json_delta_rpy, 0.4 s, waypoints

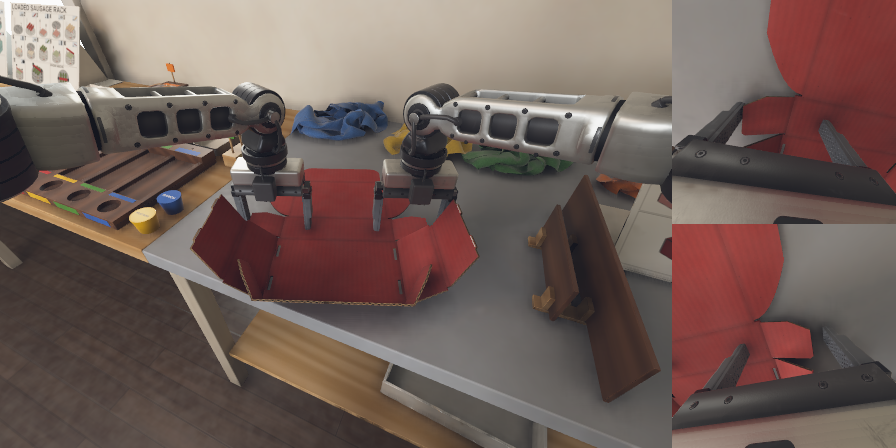R 548 -114 20, 0 0 -100, 0 -100 0, 104. L 550 129 18, 0 -1 -100, -1 -100 1, 104. Base. Head 2 41. Camera 124 3 383, 75 3 -66, 4 -100 0

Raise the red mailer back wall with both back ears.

{"right": {"position": {"x": 0.2, "y": -4.1, "z": -3.2}, "rotation": {"roll": -0.2, "pitch": 0.0, "yaw": 0.0}, "grip": 0.42}, "left": {"position": {"x": -0.6, "y": 18.1, "z": -2.4}, "rotation": {"roll": 0.1, "pitch": 0.0, "yaw": 0.5}, "grip": 0.52}}
